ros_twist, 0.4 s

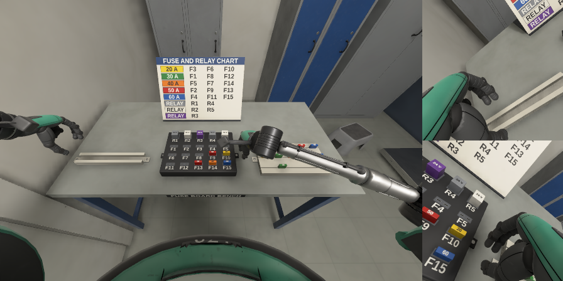R 415 -123 91, 1 -1 -100, 100 -4 1, 19, tips 15 30 125, 24 64 125, 7 63 125, -10 41 65, -22 39 59. L 385 447 184, 0 0 -100, -100 1 0, 47, tips 15 -15 124, 24 -78 126, 7 -78 125, -10 -40 66, -22 -39 60. Base. Head 0 49. Camera 90 0 555, 64 0 -77, 0 -100 0

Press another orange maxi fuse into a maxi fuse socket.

right_twist: {linear: {x: 0.026, y: -0.227, z: -0.004}, angular: {x: 0.00, y: 0.00, z: 0.03}}
right_gripper: {position: 0.019}
right_thumb: {thumb_x: 0.000, thumb_y: 0.000, thumb_z: 0.000}
right_index: {index_x: 0.000, index_y: 0.000, index_z: 0.000}
right_middle: {middle_x: 0.000, middle_y: 0.000, middle_z: 0.000}
right_ring: {ring_x: 0.000, ring_y: -0.002, ring_z: 0.003}
right_little: {little_x: 0.000, little_y: 0.000, little_z: 0.000}
left_twist: {linear: {x: 0.000, y: 0.000, z: 0.000}, angular: {x: 0.00, y: 0.00, z: 0.00}}
left_gripper: {position: 0.047}
left_thumb: {thumb_x: 0.000, thumb_y: 0.000, thumb_z: 0.000}
left_index: {index_x: 0.000, index_y: 0.000, index_z: 0.000}
left_middle: {middle_x: 0.000, middle_y: 0.000, middle_z: 0.000}
left_ring: {ring_x: 0.000, ring_y: 0.000, ring_z: 0.000}
left_little: {little_x: 0.000, little_y: 0.000, little_z: 0.000}
cmd_vel: {linear: {x: 0.000, y: 0.000}, angular: {z: 0.000}}
head: {pan: 0.00, tilt: 0.00}
